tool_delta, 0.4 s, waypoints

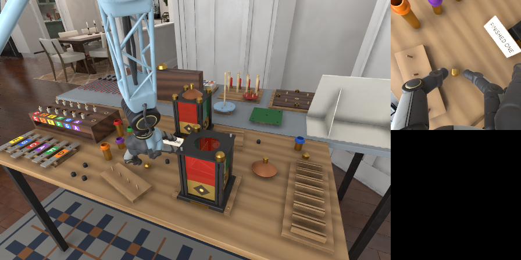R -202 489 605, -18 90 41, 88 -4 47, 34, tips 0 -30 176, 30 124 157, 0 27 178, -30 125 157. Base. Camera 541, -2 53 85, 100 4 0

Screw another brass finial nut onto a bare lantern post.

R486500524500504500501t500499500i500500501m500500500r500500499 B500500500
